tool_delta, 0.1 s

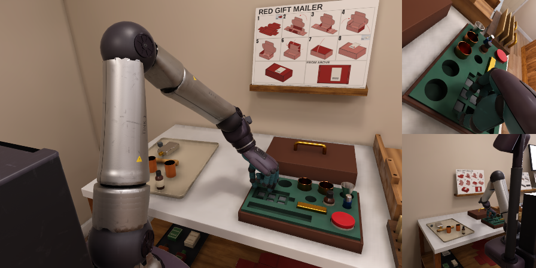R 156 465 670, -7 100 3, 90 7 -44, 18, tips 15 24 125, 16 70 126, 6 44 74, -10 40 66, -21 38 59. Base. Camera 521, -3 39 92, 100 7 0

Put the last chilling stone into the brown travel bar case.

R502495482499500496499t500500500i500500500m500500500r500500499l500500500 B500500500
